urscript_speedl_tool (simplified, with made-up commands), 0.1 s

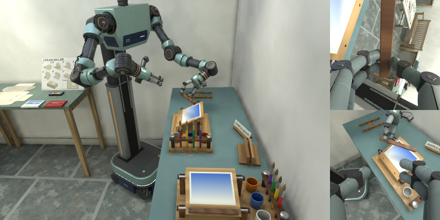R -75 407 1053, 50 61 61, 79 -2 -62, 46, tips 0 -32 145, 12 31 146, -12 31 147. L 78 564 1231, -78 50 -37, -45 -87 -21, 11, tips 0 15 144, 12 -13 146, -12 -13 146. Base. Camera 767, -3 48 88, 100 6 0

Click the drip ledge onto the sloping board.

right: speedl(in_tool([0.000, 0.000, 0.000, 0.00, 0.00, 0.00]), a=5)
right: rq_move(162)
right: set_thumb([0.000, 0.000, 0.000])
right: set_index([0.000, 0.000, 0.000])
right: set_middle([0.000, 0.000, 0.000])
left: speedl(in_tool([0.000, 0.000, 0.000, 0.00, 0.00, 0.00]), a=5)
left: rq_move(255)
left: set_thumb([0.000, 0.000, 0.000])
left: set_index([0.000, 0.000, 0.000])
left: set_middle([0.000, 0.000, 0.000])
set_base([0.000, 0.000, 0.00])
